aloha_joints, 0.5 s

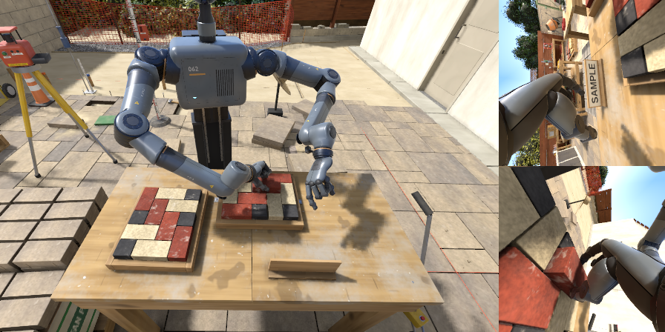R joints 68 29 -95 78 -32 46 29, 414 162 94, 14 63 -76, -94 34 10, 32, tips 17 13 123, 26 78 125, 6 45 63, -14 42 57. L joints 15 77 -36 119 32 -32 -11, 601 300 175, 58 33 -74, -50 87 0, 49, tips 17 -2 123, 28 -91 125, 6 -44 75, -13 -40 67. Torso joints 755. Base. Camera 998 -85 759, -70 20 -68, 24 97 4
[0.265, 1.338, -0.630, 2.073, 0.562, -0.553, -0.186, 0.51, 0.017, -0.002, 0.123, 0.028, -0.091, 0.125, 0.006, -0.044, 0.075, -0.013, -0.040, 0.067, 1.191, 0.498, -1.663, 1.361, -0.556, 0.811, 0.512, 0.34, 0.017, 0.013, 0.123, 0.026, 0.078, 0.125, 0.006, 0.045, 0.063, -0.014, 0.042, 0.057, 0.755, 0.000, 0.000, 0.000]

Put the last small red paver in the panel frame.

[0.263, 1.339, -0.629, 2.075, 0.560, -0.554, -0.185, 0.51, 0.017, -0.001, 0.123, 0.028, -0.092, 0.125, 0.006, -0.044, 0.075, -0.013, -0.040, 0.067, 1.164, 0.475, -1.670, 1.322, -0.557, 0.813, 0.482, 0.18, 0.022, 0.049, 0.114, 0.023, 0.043, 0.114, 0.006, 0.045, 0.063, -0.013, 0.043, 0.056, 0.755, 0.000, 0.000, 0.000]
